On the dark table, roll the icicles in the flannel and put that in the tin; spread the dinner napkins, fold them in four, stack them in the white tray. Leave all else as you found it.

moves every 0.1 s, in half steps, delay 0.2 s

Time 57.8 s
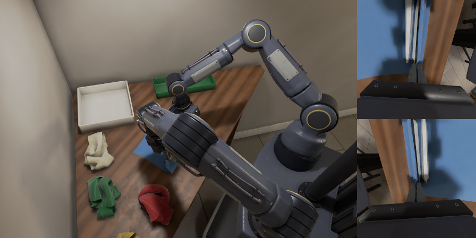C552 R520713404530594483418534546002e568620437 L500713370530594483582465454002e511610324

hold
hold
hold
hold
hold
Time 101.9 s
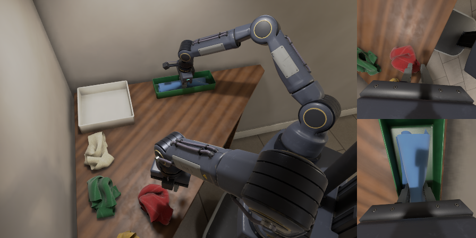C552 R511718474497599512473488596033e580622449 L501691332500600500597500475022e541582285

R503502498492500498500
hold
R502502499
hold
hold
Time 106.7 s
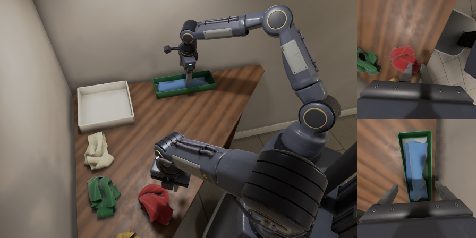C552 R513695472497599510473489596100e586611446 L501691332500600500597500475022e541582286

R499542494495500498500
R499542494495500498500
R503538496
R503532498497500499500
R501526497
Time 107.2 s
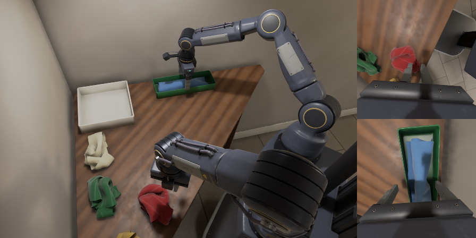C552 R513707470499600506473494596100e583617448 L501691332500600500597500475022e541582286

R501524497
R502524499
R502524499
R502522499
R502522499
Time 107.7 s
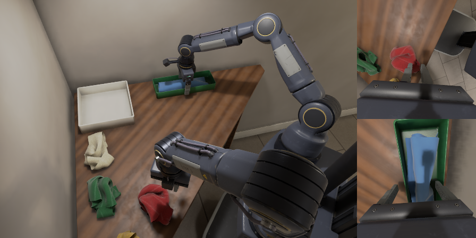C552 R513713470499600505473495596100e582620449 L501691332500600500597500475022e541582285

R500520500
R500516500
R502506499
hold
hold
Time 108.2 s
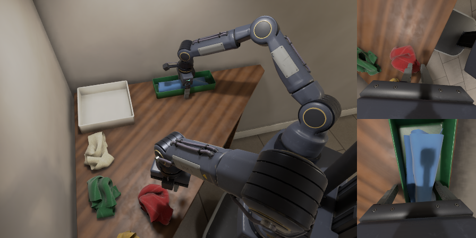C552 R512719470499600505473495596100e580623450 L501691332500600500597500475022e541582285

R503498494
R505498488
R505498488
R503498489
R504498486
R504498486
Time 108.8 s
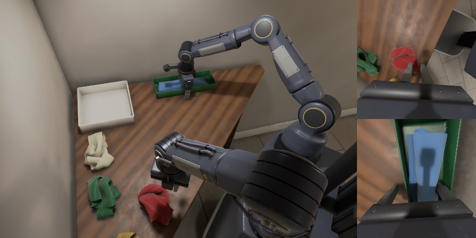C552 R513719468499600505473495596100e581622449 L501691332500600500597500475022e541582285

R505498488
R505498488
hold
hold
hold
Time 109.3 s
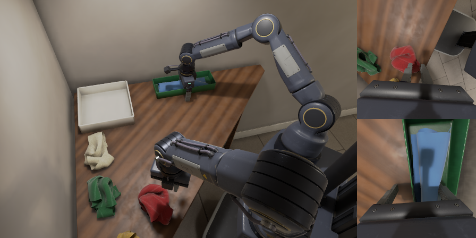C552 R514719465499600505473495596100e581620449 L501691332500600500597500475022e541582286

hold
hold
hold
hold
hold
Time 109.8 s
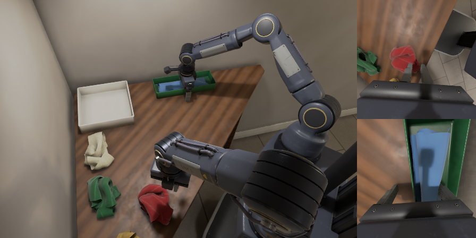C552 R514719465499600505473495596100e581620449 L501691332500600500597500475022e541582286

hold
hold
hold
R502484499
R501470502
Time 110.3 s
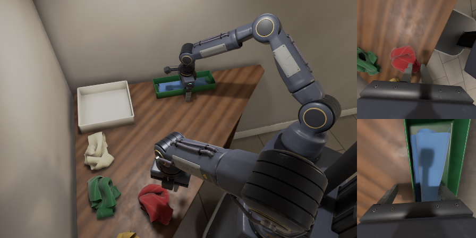C552 R514719465499600505473495596100e581620449 L501691332500600500597500475022e541582285

R501462502
R502462499
R505468488
R510476476497500499500
R513484463
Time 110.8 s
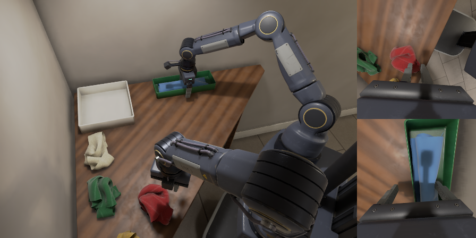C552 R514712465499600505473495596100e583617448 L501691332500600500597500475022e541582285

R515492457496500500500
R514498455495500498500
R514502460495500498500
R510508474e502502503
R507516487
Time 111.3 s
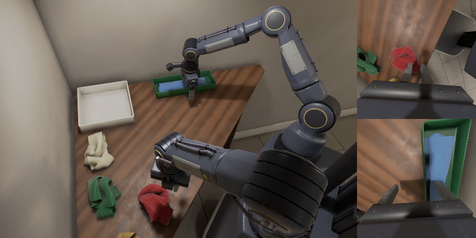C552 R517708455500600501473499596100e586611445 L501691332500600500597500475022e541582286

R502522495
R502520499
R500514504
R499508510
R498504513
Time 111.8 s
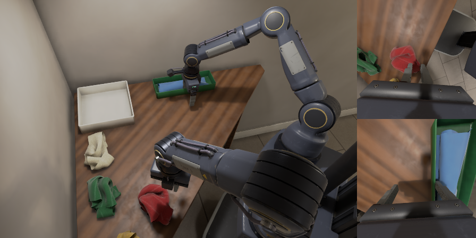C552 R518713452500600500473500596100e585613446 L501691332500600500597500475022e541582286

R498500513
R497498515
R497498515
R498498513
R496498514
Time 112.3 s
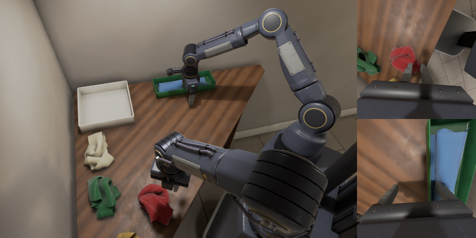C552 R517714456500600500473500596100e584615447 L501691332500600500597500475022e541582286

R497500515
R499500514
R498498513500500500500
R496498514
R496498514
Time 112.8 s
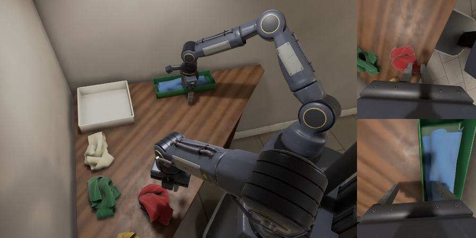C552 R516714460500600500473500596100e584617448 L501691332500600500597500475022e541582285

R498500513
R496500514
R497500515
R497498515
R499498514
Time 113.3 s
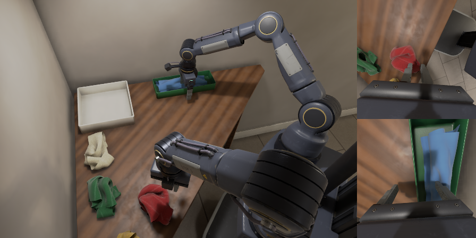C552 R515715464500600500473500596100e583620449 L501691332500600500597500475022e541582285

R498498513
R498500513
hold
hold
hold
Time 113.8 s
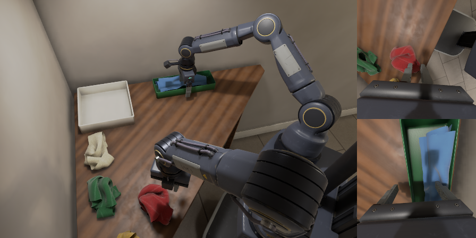C552 R514715468500600500473500596100e582621450 L501691332500600500597500475022e541582285

hold
R500498500
hold
R502498499
hold
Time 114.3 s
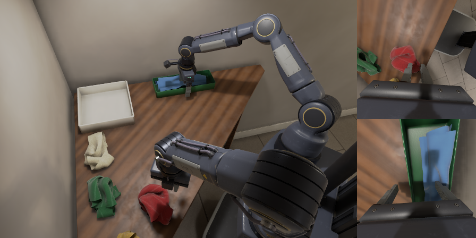C552 R514715468500600500473500596099e582621450 L501691332500600500597500475022e541582285

hold
hold
hold
hold
hold
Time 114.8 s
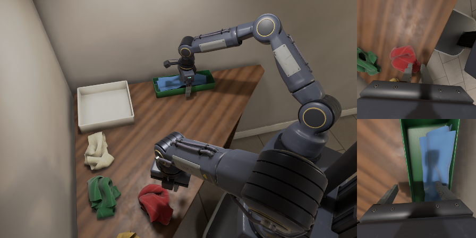C552 R514715468500600500473500596100e582621450 L501691332500600500597500475022e541582285

hold
hold
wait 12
R502486499
R501472497
R503466496
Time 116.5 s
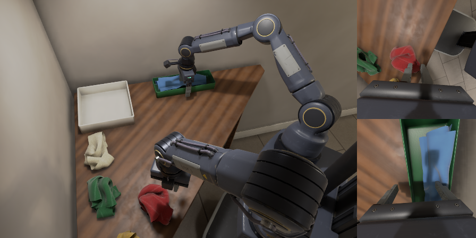C552 R514714468500600500473500596100e582621450 L501691332500600500597500475022e541582285

R503462498
R505456502503500501500
R506454503508500502500
R507458505511500503500
R506464503508500502500
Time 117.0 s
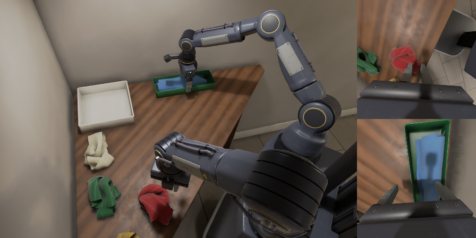C552 R514705468500600501473499596100e584616448 L501691332500600500597500475022e541582285

R504478503
R503492501
hold
hold
hold
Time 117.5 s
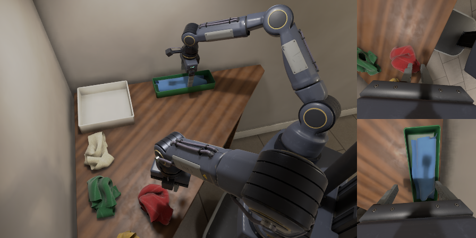C552 R515698469498600507473493596100e587611446 L501691332500600500597500475022e541582286

R498512501497500499500
R494526506495500498500
R492536509495500498500
R492538509492500498500
R494536506
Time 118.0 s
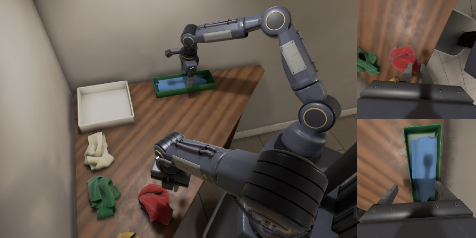C552 R514701470499600504473495596100e586614447 L501691332500600500597500475022e541582286

R497528502497500499500
R500524500e496522509
R502524499
R503522498
R503516496
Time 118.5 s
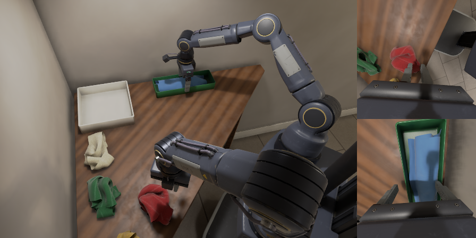C552 R513710471500600500473500596100e582621450 L501691332500600500597500475022e541582285

R502512492
R503508489
R503506489
R504508491
R504512491
